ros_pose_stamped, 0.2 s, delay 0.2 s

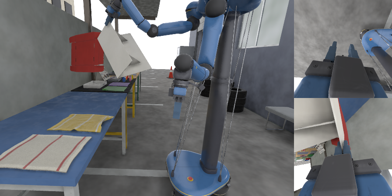R 770 -121 1462, 54 -35 -77, 66 74 13, 7. L 336 553 986, 7 7 -99, -23 -97 -9, 40. Base. Camera 488 1200 1232, -3 -97 -26, -100 2 3
right_pose: {position: {x: 0.7703, y: -0.1211, z: 1.4619}, orientation: {x: 0.354, y: 0.871, z: -0.062, w: 0.336}}
right_gripper: {position: 0.0075}
left_pose: {position: {x: 0.3357, y: 0.5525, z: 0.9861}, orientation: {x: -0.991, y: 0.120, z: -0.033, w: 0.040}}
left_gripper: {position: 0.0405}
base: {forward: 0.0000, left: 0.0000, turn_left: 0.000}

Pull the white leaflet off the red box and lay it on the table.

right_pose: {position: {x: 0.7693, y: -0.1205, z: 1.4634}, orientation: {x: 0.692, y: 0.636, z: 0.078, w: 0.332}}
right_gripper: {position: 0.0005}
left_pose: {position: {x: 0.3353, y: 0.5527, z: 0.9862}, orientation: {x: -0.991, y: 0.120, z: -0.033, w: 0.040}}
base: {forward: 0.0000, left: 0.0002, turn_left: 0.000}
